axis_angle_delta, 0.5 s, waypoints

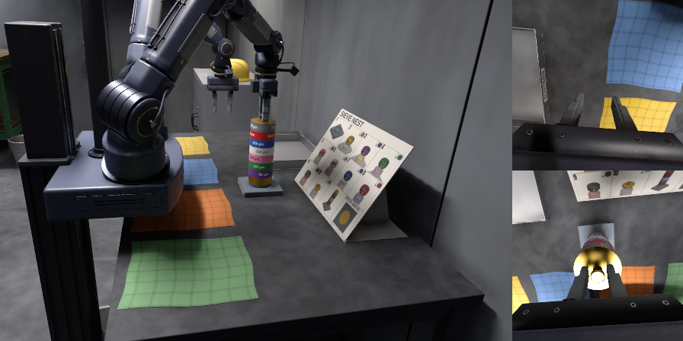R 437 103 254, 0 0 -100, 1 -100 0, 28. L 346 382 212, 0 -1 -100, -100 -1 0, 44. Base. Camera 133 -1077 552, 22 90 -37, 97 -22 5

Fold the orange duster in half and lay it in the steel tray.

right position: -0.1 0.0 0.7; rotation: 0.72 -0.69 0.09 0.1; gripper: 4.9
left position: 0.0 0.0 0.0
base: 0.0 0.0 0.0
